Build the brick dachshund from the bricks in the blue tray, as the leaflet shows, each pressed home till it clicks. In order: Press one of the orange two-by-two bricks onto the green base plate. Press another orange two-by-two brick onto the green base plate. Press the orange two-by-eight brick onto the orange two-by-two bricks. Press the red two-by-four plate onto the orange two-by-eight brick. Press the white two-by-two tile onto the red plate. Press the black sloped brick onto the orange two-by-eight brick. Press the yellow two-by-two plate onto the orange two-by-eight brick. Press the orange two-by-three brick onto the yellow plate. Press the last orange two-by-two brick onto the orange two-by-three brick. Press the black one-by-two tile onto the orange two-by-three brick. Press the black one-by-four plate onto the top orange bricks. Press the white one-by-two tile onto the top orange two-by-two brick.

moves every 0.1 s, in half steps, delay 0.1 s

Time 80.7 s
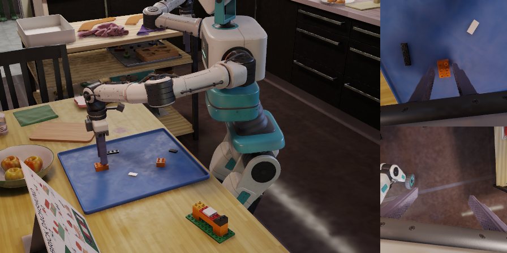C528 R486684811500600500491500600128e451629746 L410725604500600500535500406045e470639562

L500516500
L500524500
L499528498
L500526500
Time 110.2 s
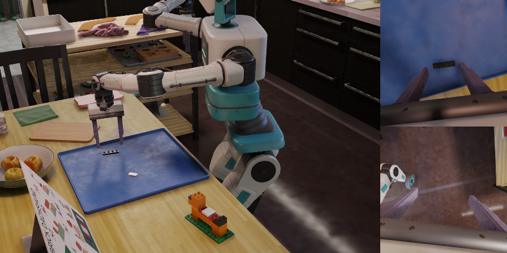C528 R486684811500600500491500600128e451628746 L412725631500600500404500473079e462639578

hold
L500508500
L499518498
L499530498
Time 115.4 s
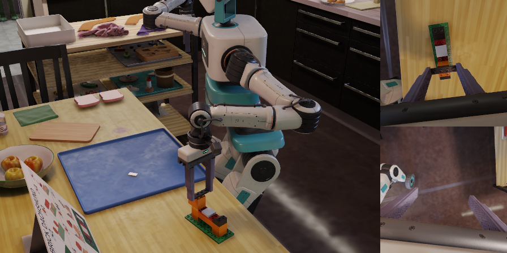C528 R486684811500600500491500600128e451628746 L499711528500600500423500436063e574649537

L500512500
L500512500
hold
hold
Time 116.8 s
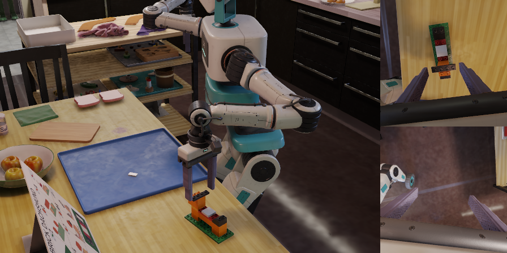C528 R486684811500600500491500600128e451628746 L499709529500600500423500436078e574648537

L450468552500518500500
L436492567500526500500
L433508572502532499500
L435514572502534499500
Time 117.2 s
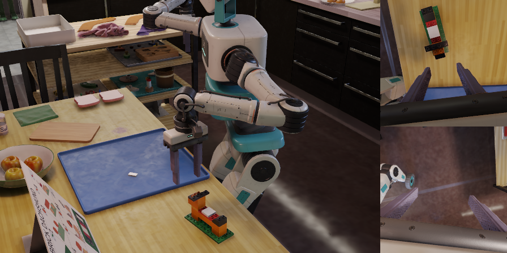C528 R486684811500600500491500600128e451628746 L485704543500600500412500452046e558644529

L434518571501534502500
L433518572501536502500
L435516572501536502500
L434516571501534502500
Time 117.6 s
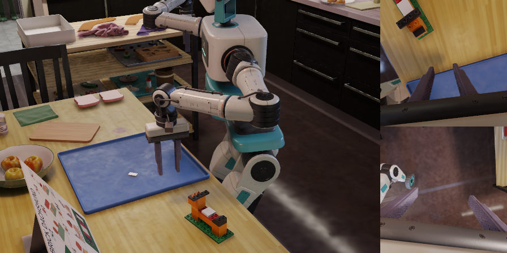C528 R486684811500600500491500600128e451628746 L472707557501600500404501474047e543639526

L434516571501534502500
L434516571501534502500e398476515
L434516571501534502500e397478524
L433516569501536502500e401480531
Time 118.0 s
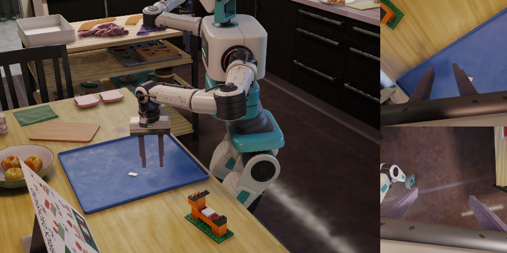C528 R486684811500600500491500600128e451628746 L458711572501600500400501500047e520634527

L434522571501536502500
L437528568501532502500
L447540558501524502500
L458546546501516502500
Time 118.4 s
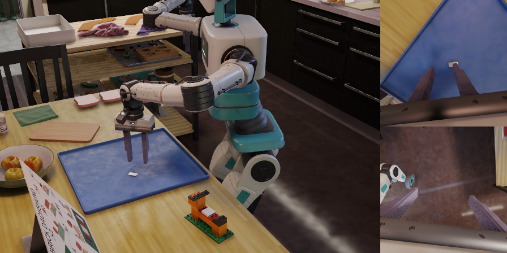C528 R486684811500600500491500600128e451628746 L444717588501600500403501525047e498631535

L475540526501508502500
L489530509
L497516500500500503500
hold
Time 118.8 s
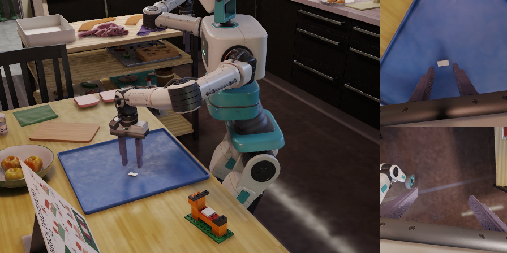C528 R486684811500600500491500600128e451628746 L439725592500600500405500530047e489635541

hold
hold
L500508500
L500518500
L500530500
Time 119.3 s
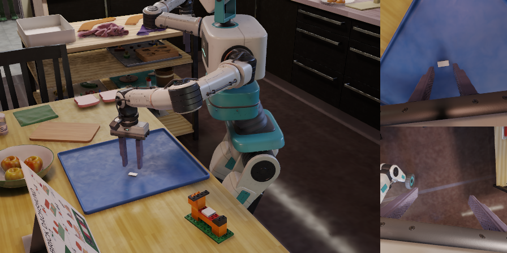C528 R486684811500600500491500600128e451628746 L439725592500600500405500530047e489635541

L500536500
L500532500
L500522500
hold
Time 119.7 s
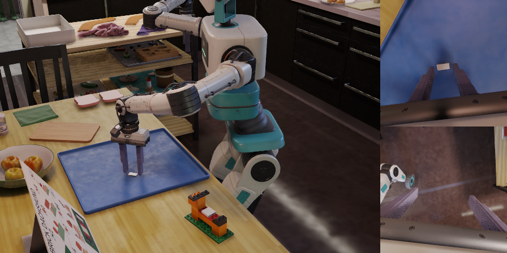C528 R486684811500600500491500600128e451628746 L439733592500600500405500530047e488638542

L500502500
L500500500500500500460
L500500500500500500460
L500500500500500500460
hold
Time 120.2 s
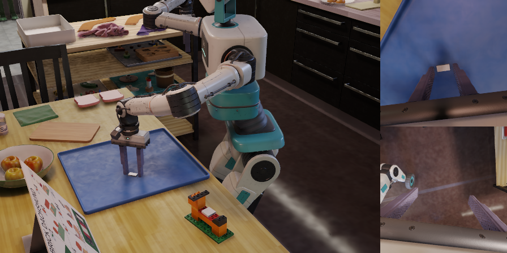C528 R486684811500600500491500600128e451628746 L439734592500600500405500530047e488638542

L500500500500500500460
L500500500500500500490
L500498500500500500490
L500488500500500500490
Re500500500 L502474499e505482496
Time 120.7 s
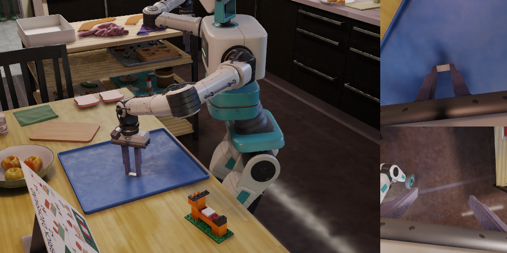C528 R486684811500600500491500600128e451628746 L439733592500600500405500530031e488638542

L511452488500496500500
L522438476500492500500
L539440459502482499500
L553450442500472497500
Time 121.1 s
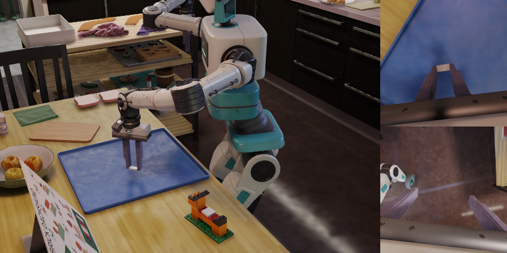C528 R486684811500600500491500600128e451628746 L441724590499600500404499527031e492634539

L560462434499468498500
L561470433499466498500
L561474433499466498500
L561476433499466498500
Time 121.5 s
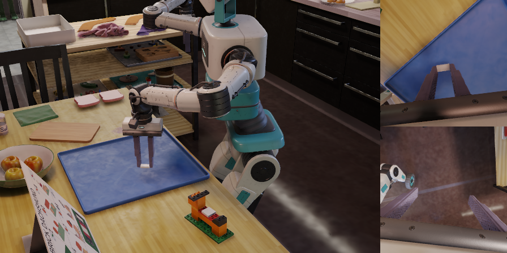C528 R486684811500600500491500600128e451628746 L454715576499600500400499504031e512633529

L563476432499464498500
L563474432500464500500
L561474433502466499500
L561476433500466497500
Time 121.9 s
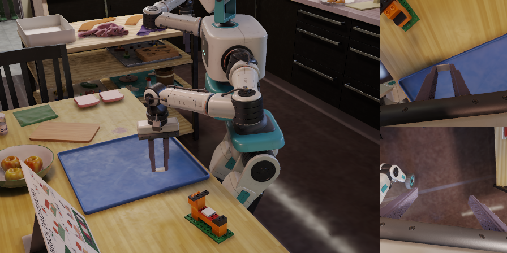C528 R486684811500600500491500600128e451628746 L468709561499600500403499477031e534637526

L561476433499464498500e587530513
L563476435499464498500
L564478433499466498500
L563486432499468498500
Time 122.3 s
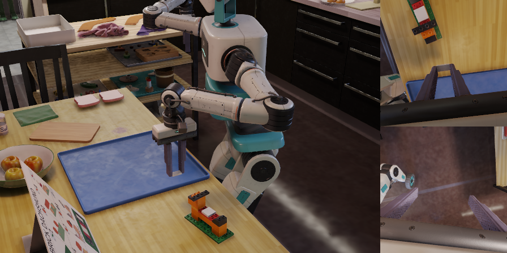C528 R486684811500600500491500600128e451628746 L481703547499600501412499452031e555643528

L555508438499476498500
L545530451499486498500e545518522
L524534472499494498500e524516514
L508528491e507506505
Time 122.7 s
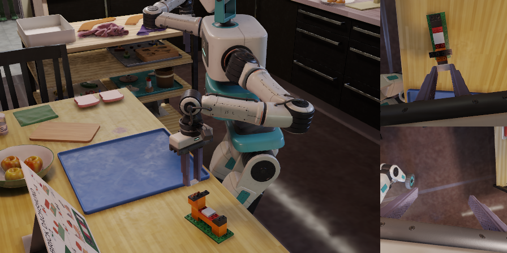C528 R487684811500600500491500600128e451628746 L494705534500600500422500437031e568648534

L500516500e503498500
L500506500
hold
hold
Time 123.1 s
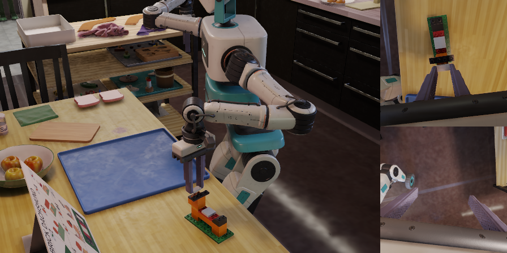C528 R486684811500600500491500600128e451628746 L495709533500600500423500436031e570648534

L500506500
L502512499
L503512497
L504508499
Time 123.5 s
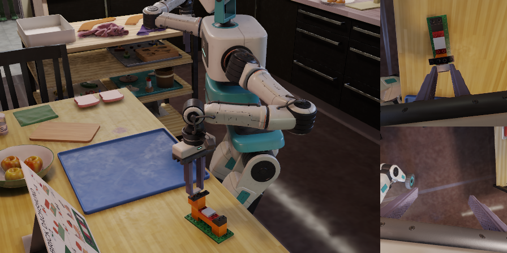C528 R486684811500600500491500600128e451628746 L495710532500600500423500436031e570648535

L503506500
L501508502
L500510500
L500514500
